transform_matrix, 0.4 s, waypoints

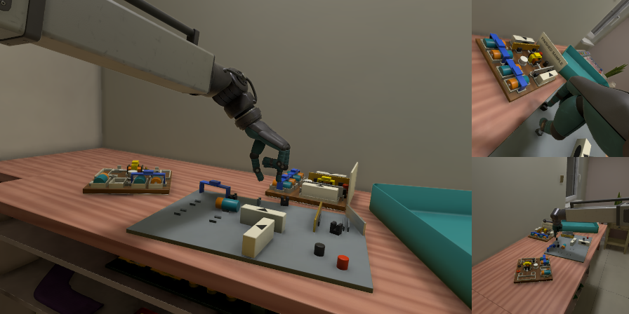R 696 -504 75, 0 0 -100, 4 -100 0, 12, tips 15 26 122, 15 69 123, 6 36 87, -9 31 78, -18 32 70. Base. Camera -6 -466 244, 98 7 -18, 8 -99 6
matrix: 0.999 0.038 -0.005 0.696 0.038 -0.999 0.001 -0.504 -0.005 -0.002 -1.000 0.075; gripper: 0.012; thumb: 0.015 0.026 0.122; index: 0.015 0.069 0.123; middle: 0.006 0.036 0.087; ring: -0.009 0.031 0.078; little: -0.018 0.032 0.070
base: 0.000 0.000 0.000

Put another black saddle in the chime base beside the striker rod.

matrix: 1.000 0.014 -0.004 0.684 0.014 -1.000 0.000 -0.541 -0.004 0.000 -1.000 0.060; gripper: 0.011; index: 0.015 0.068 0.123; little: -0.017 0.032 0.070
